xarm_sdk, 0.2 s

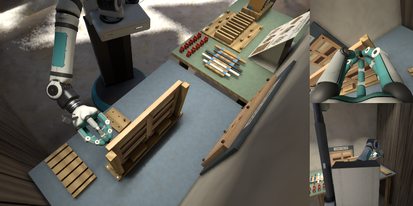R 803 -275 294, 89 35 -29, -27 -11 -96, 17, tips 0 -16 146, 15 -5 147, 10 13 147, -10 14 146, -16 -5 147. Base. Camera 1084 -243 934, -46 27 -85, 44 90 5
arm.set_servo_cartesian([803.4, -275.3, 293.8, -107.1, 0.0, -68.2])
arm.set_gripper_position(89)
arm.move_thumb(0.0, -16.0, 146.3)
arm.move_index(15.5, -5.2, 146.7)
arm.move_middle(9.6, 12.7, 146.6)
arm.move_ring(-9.9, 13.7, 146.4)
arm.move_little(-15.6, -5.1, 146.7)
base.move(0.0, 0.0, 0.0)

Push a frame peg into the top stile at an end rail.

arm.set_servo_cartesian([798.8, -277.4, 298.2, -107.1, 0.1, -68.2])
arm.set_gripper_position(88)
arm.move_thumb(0.0, -16.1, 146.3)
arm.move_index(16.0, -4.5, 146.7)
arm.move_middle(9.3, 12.6, 146.6)
arm.move_ring(-9.8, 13.3, 146.2)
arm.move_little(-16.3, -5.3, 147.1)
